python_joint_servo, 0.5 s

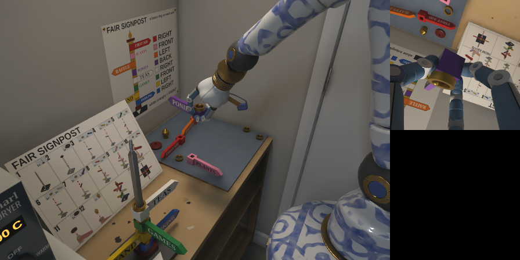R joints 30 15 10 121 14 11 -111, 545 -162 295, 55 -11 -83, 21 98 1, 23, tips 0 -32 148, 10 9 147, -10 9 147. Torso joints 572. Base. Camera 166 478 715, 44 -72 -54, -85 -52 1
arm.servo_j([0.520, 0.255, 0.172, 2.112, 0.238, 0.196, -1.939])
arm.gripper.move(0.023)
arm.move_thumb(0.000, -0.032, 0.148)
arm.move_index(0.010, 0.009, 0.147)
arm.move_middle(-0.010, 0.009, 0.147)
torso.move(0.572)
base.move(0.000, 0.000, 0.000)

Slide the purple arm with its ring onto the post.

arm.servo_j([0.023, 0.044, 0.029, 2.099, -0.212, 0.421, -1.236])
arm.gripper.move(0.008)
arm.move_thumb(0.000, -0.010, 0.140)
arm.move_index(0.011, -0.003, 0.144)
arm.move_middle(-0.010, -0.002, 0.144)
